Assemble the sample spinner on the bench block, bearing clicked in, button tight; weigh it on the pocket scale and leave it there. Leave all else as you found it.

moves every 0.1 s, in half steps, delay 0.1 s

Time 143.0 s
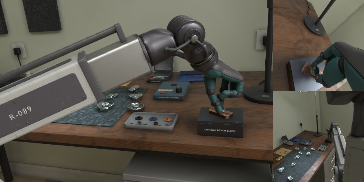C519 R546570418500600500591500542000t503534622i525559622m507537587r491532579l482532570e499527398

Rt512509497i495493498
Rt511509497i496492498
hold
Rt503496500i497505500
Rt502492500i499510500
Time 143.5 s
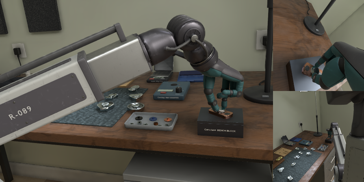C519 R546569418500600500591500542001t514532622i517560622m507537587r491532579l482532570e499527398

Rt500492501i500512501
Rt495496500i505510501
Rt488501500i510506502
Rt485506500i514501502
Rt489508500i511494500
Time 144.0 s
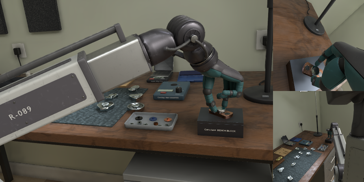C519 R546570418500600500591500542012t509525622i522567622m507537587r491532579l482532570e499527398

Rt497509500i504492499
Rt505511499i496490498
Rt509512498i493488497
Rt510507499i494492498
hold
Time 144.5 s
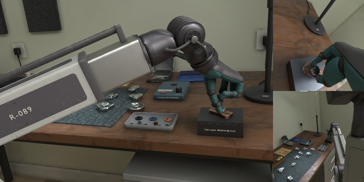C519 R546570418500600500591500542000t501535622i529557622m507537587r491532579l482532570e499527398

Rt510507498i495494498
Rt510507498i495495498
Rt511507497i494495498
Rt511508497i494494498
Rt512509497i495493498
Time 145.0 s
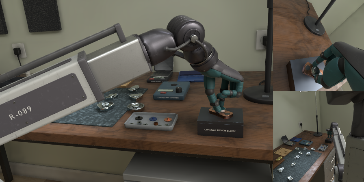C519 R546570418500600500591500542001t506532622i524559622m507537587r491532579l482532570e499527398

Ri496492498
Rt509511496
Rt503498500i497503500
Rt501494500i498507500
Rt500492500i499509500
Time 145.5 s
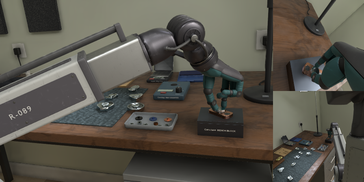C519 R546569418500600500591500542003t515532622i517561622m507537587r491532579l482532570e499527398

Rt496494500i502506500
Rt490499500i509501500
Rt486505500i514495500
Rt486508500i513492500
Rt493509500i506492500
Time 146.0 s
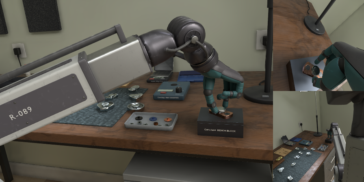C519 R546570418500600500591500542012t506526622i525568623m507537587r491532579l482532570e499527398

Rt502510500i499491499
Rt509512499i494488498
Rt509511498i493489497
Rt510507499i495493498
Rt510506499i495494499
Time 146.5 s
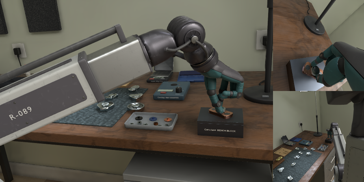C519 R546570418500600500591500542000t501535622i528557622m507537587r491532579l482532570e499527398

Rt511506498i496495498
Rt511507498i495495498
Rt512507497i495495498
Rt512507497i494495498
Rt512508497i495495498
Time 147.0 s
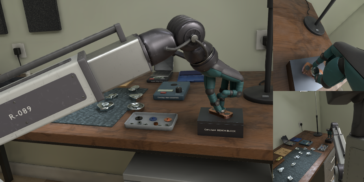C519 R546569418500600500591500542000t506534622i523558622m507537587r491532579l482532570e499527398

Rt509505498i496496499
Ri498496499
Rt502491501i498510501
Rt501488501i499513501
Rt499488502i501512501
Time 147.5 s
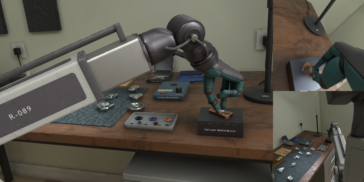C519 R546569418500600500591500542000t515535620i516558621m507537587r491532579l482532570e499527398

Rt493492502i506509501
Rt487501501i512499500
Rt485506500i514494500
Rt490508500i509492500
Rt498509499i501491499
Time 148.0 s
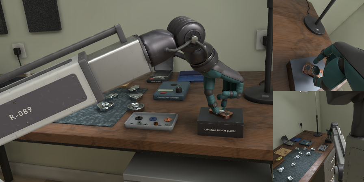C519 R546570418500600500591500542010t503527622i528567623m507537587r491532579l482532570e499527398

Rt506511499i495489498
Rt509512498i493488497
Rt510507499i495493498
hold
Rt510506499i496495499
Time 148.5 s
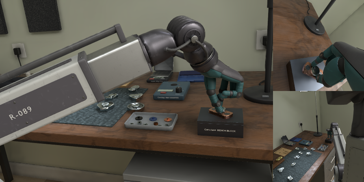C519 R546570418500600500591500542000t502535622i528557622m507537587r491532579l482532570e499527398

Rt510506498i495495498
Rt511507498i494495498
Rt512507497i494495498
Rt512508497i495494498
Rt510508497i496496499
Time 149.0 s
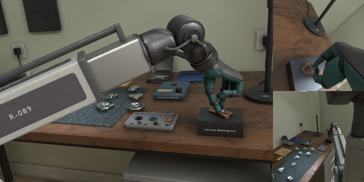C519 R546569418500600500591500542000t508534622i521557621m507537587r491532579l482532570e499527398

Rt507505498
Rt502492501i497509501
Rt501489501i498512501
Rt501488502i499513501
Rt496491502i503510501
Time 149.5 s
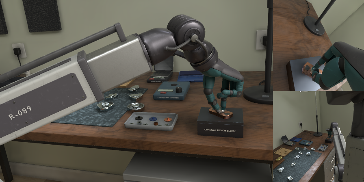C519 R546569418500600500591500542000t515534620i516559622m507537587r491532579l482532570e499527398

Rt489499501i509507501
Rt485505500i514499500
Rt487507500i513494500
Rt495509500i505492499
Rt503510499i497490498
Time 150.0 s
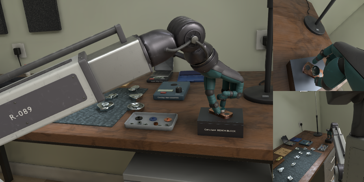C519 R546570418500600500591500542009t502528622i528566623m507537587r491532579l482532570e499527398

Rt509512498i493488497
Rt510508499
Rt510507499
Rt510506499i496495499
Rt511507498i495495498
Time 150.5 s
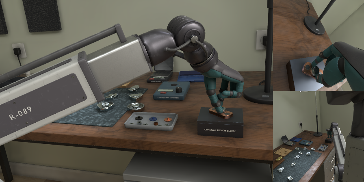C519 R546570418500600500591500542000t502535622i528557621m507537587r491532579l482532570e499527398

Rt511507497i494495498
Rt511507497i494495498
Rt510507497i495497499
Rt509506498i495497499
Rt507505498
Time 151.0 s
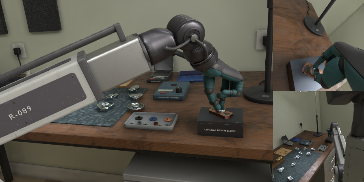C519 R546569418500600500591500542000t511536620i520557621m507537587r491532579l482532570e499527398

Rt503493501i497508501
Rt502490501i498511501
Rt501489502i498512502
Rt498490502i501511501
Rt492497501i508504500
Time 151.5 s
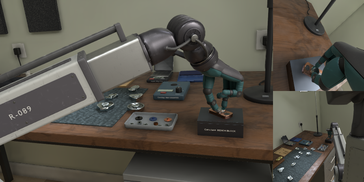C519 R546570418500600500591500542007t515529621i516565622m507537587r491532579l482532570e499527398

Rt486503500i513497499
Rt485507500i513493499
Rt491508500i508493500
Rt500509499i500491499
Rt508511499i495489498
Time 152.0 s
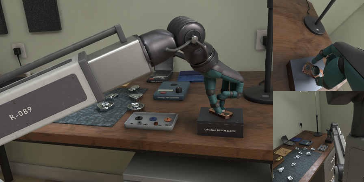C519 R546570418500600500591500542005t499531622i531563623m507537587r491532579l482532570e499527398

Rt509512498i493488497
Rt510507499i496493498
Rt510506499i496494498
Rt511506498i496495498
Rt511506498i494495498
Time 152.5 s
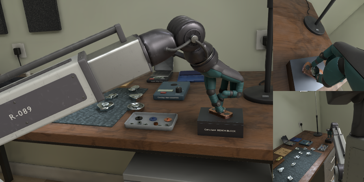C519 R546570418500600500591500542000t502535622i527557622m507537587r491532579l482532570e499527398

Rt512507498i494494498
Rt512508497i494494498
Rt512509497i495493498
Ri496492498
Rt509510497
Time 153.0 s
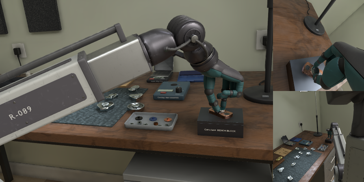C519 R546570418500600500591500542003t510532622i519562622m507537587r491532579l482532570e499527398

Rt503495500i497506500
Rt501490501i498512501
Rt499488502i499512501
Rt495490502i505508501
Rt488494502i511500500
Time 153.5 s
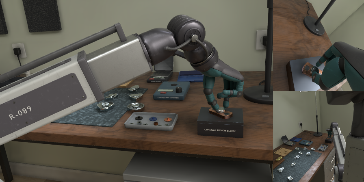C519 R546569418500600500591500542005t515533620i515567622m507537587r491532579l482532570e500527398

Rt484498502i514494500
Rt486501502i511492500
Rt494503501i504492499
Rt504509499i497490498
Rt509511498i493488497
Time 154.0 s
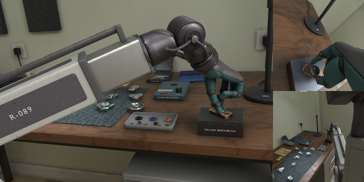C519 R546570418499600500591500542002t499533622i532561622m507537587r491532579l482532570e499527398

Rt510507499i494492498
hold
Rt510507499i496495499
Rt510507498i495495498
Rt511507497i495496498
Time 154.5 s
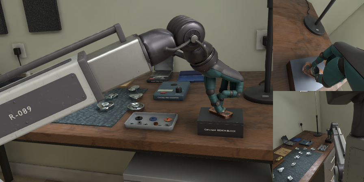C519 R546570418500600500591500542000t504535622i526556622m507537587r491532579l482532570e499527398

Rt511507497i495497498
Rt510507497i495497499
Rt509505498i496496499
Rt507505498i497496499
Rt503492501i497508501
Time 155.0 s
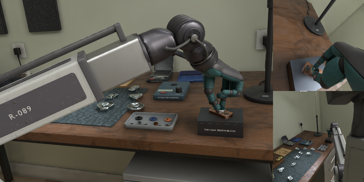C519 R546569418500600500591500542000t513536620i519557621m507537587r491532579l482532570e499527398

Rt502490501i498511501
Rt501489502i499512501
Rt497490502i502511501
Rt490498501i508507502
Rt485504500i513503501
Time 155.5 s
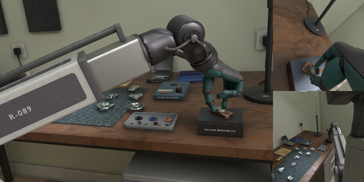C519 R546569418500600500591500542009t515525622i517562621m507537587r491532579l482532570e499527398

Rt486507500i513495500
Rt493508500i506493500
Rt502510499i499491499
Rt508512499i494488498
Rt509511498i493488497
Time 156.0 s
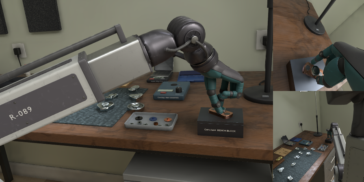C519 R546570418500600500591500542000t499534622i531560622m507537587r491532579l482532570e499527398

Rt510507499i496493498
Rt510506499i496495499
Rt511506499i496496499
Rt511505498i496499499
Rt512506497i496498498
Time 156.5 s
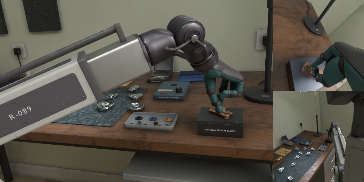C519 R546569418500600500591500542000t504535622i525554621m507537586r491532579l482532570e499527398

Rt512507497i495498499
Rt510506497i495497498
Rt509504498i496496499
Ri498496499
Rt505501500i499500500
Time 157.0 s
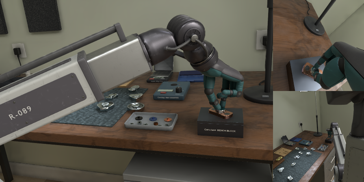C519 R546569418500600500591500542000t511536620i518557621m507537587r491532579l482532570e499527398

Rt504493502i499508501
Rt503488502i498513501
hold
Rt503490502
hold
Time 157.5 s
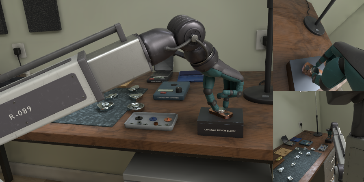C519 R546570418500600500591500542010t514528621i515567622m507537587r491532579l482532570e500527398

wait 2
Rr500500499
Rt499500500i500499500m500499500r500499499l500500501
hold
Rt500504500i500502501
Rt500505500i500501501
Rt500505500i500498500
Rt500505500i500494499
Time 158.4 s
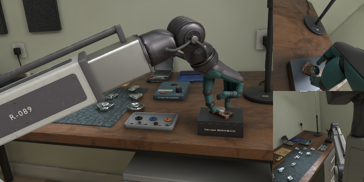C519 R546570418500600500591500542013t515526622i515571623m507536587r491531579l482532570e499527398

Rt500499500i500494499
Rt500499500i500498500
Rt500503499i500502500
Rt501509498i501498500m500499498r501499497l501500499
Rt501513497i501493499m500498496r501499496l501499496
Rt501511497m500498496r500499496l502499496
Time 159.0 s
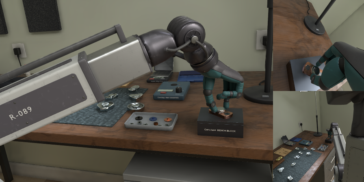C519 R546570418500600500591500542007t515529622i515567623m507536586r491531579l482532570e499527398

Rt501512496i501491498m500498496r500499496l502499496
Rt501511497m500498496r500499496l501499496
Rt501508498i501496499m500499496r500499496l501499496
Rm500499496r500499496
Rm500499496r500499496l500500498
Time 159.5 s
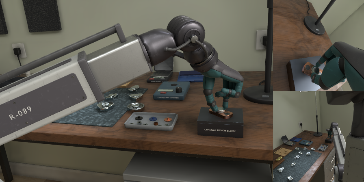C519 R546570418500600500591500542003t515531622i516564622m507533580r492530573l484531563e499527398

hold
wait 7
Rt501505498i501495499m500501502r500500502l500500502
Rt500496500i500504500m500501504r500501503l500500503
Rt498496500i501505500m500501504r500501504l500501504
Rt493498500i506503500m500501504r500501504
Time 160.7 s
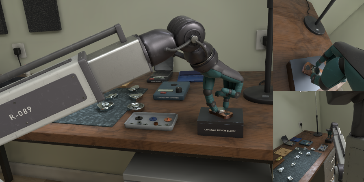C519 R546570418500600500591500542007t515528622i516567622m507533579r492529572l483530562e499527398

Rt488503500i512498500m500501503r500501503l500501503
Rt486507500i513493500m500501503r500501503
Rt491508500i509492500l500500502
Rt499509499i502492499m500501502r500501502
Rt506511499i495490498l500500502
